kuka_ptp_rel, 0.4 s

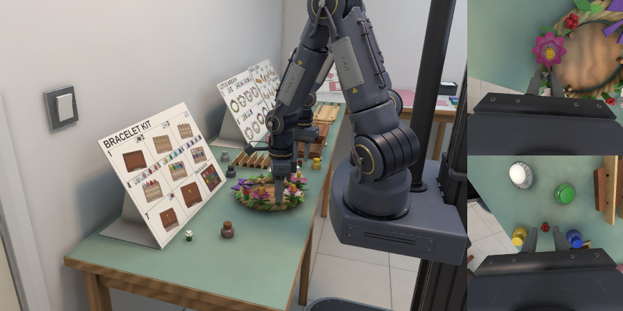R joints 0 24 -10 133 -40 25 -48, 315 -245 39, 0 0 -100, 97 -26 0, 30. L joints -46 37 -30 131 -4 24 43, 315 106 51, 0 0 -100, 31 -95 0, 18. Torso joints 505. Base. Camera 111 1046 549, 32 -88 -36, -94 -34 -1

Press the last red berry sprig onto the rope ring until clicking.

R: PTP_REL {A1 -0.66, A2 3.08, A3 -1.87, A4 0.13, A5 -2.29, A6 -3.35, A7 2.22}
L: PTP_REL {A1 -0.05, A2 -0.07, A3 -0.03, A4 0.00, A5 -0.01, A6 0.08, A7 0.01}
L: GRIP(0.3)
